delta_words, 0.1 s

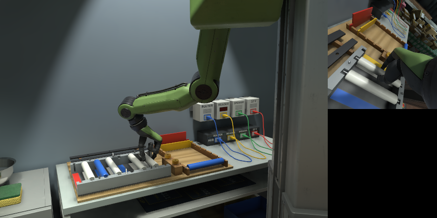R -70 377 1021, -14 99 -5, 90 15 42, 10, tips 15 30 124, 15 64 125, 7 45 63, -10 42 56. Base. Camera 437, 0 18 98, 100 3 0

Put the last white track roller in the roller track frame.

R left 1 down 1 tipaway 0 close 10t501514496i502487496m500500500r500499501 B500500500
